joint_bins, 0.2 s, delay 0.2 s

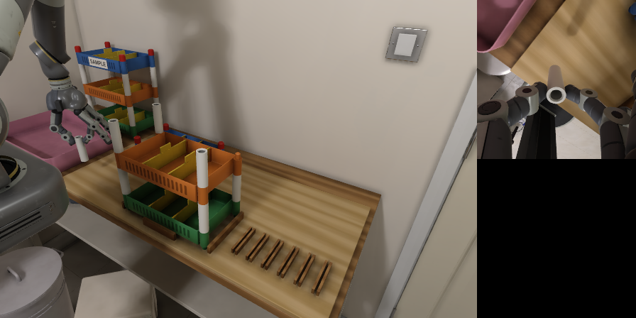R joints -17 41 35 109 -52 49 113, 434 359 963, 4 -3 -100, 64 -77 5, 20, tips 0 -24 176, 30 104 172, 0 19 177, -30 102 173. Torso joints 856. Camera -60 -571 1422, 74 45 -50, 53 -85 3

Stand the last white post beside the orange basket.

148 109 137 135 141 137 104 7 128 129 128 128 129 127 128 127 128 128 127 128 128
